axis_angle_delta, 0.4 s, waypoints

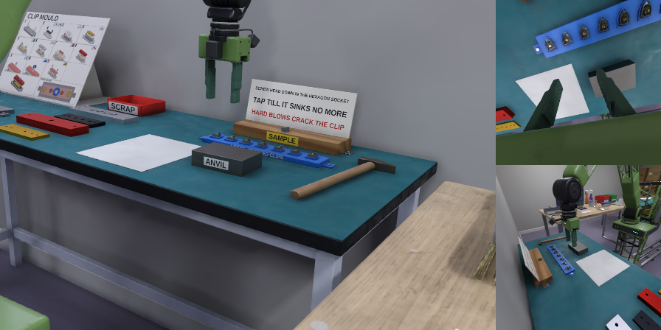R 883 111 123, 0 0 -100, -13 -99 0, 60. Camera -125 -510 338, 84 46 -30, 49 -87 5

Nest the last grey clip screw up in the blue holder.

done
